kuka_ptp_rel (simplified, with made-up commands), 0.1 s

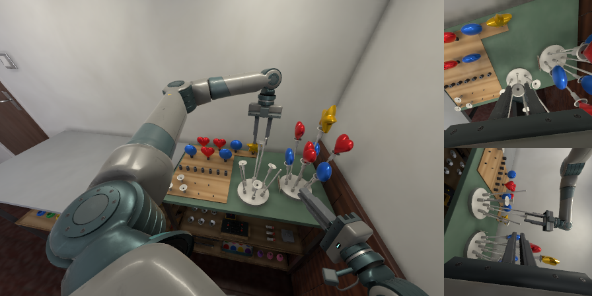R joints 10 2 -24 138 -141 66 -105, 500 86 240, 52 84 -12, 6 10 99, 9. L joints 97 50 -88 86 106 -100 -113, 619 339 257, -16 -13 -98, 48 -87 4, 36. Torso joints 702. Base. Head 46 38. Camera 114 64 650, 54 57 -62, 72 -69 0

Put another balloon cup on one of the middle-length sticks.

R: GRIP(9.8)
L: GRIP(53.7)
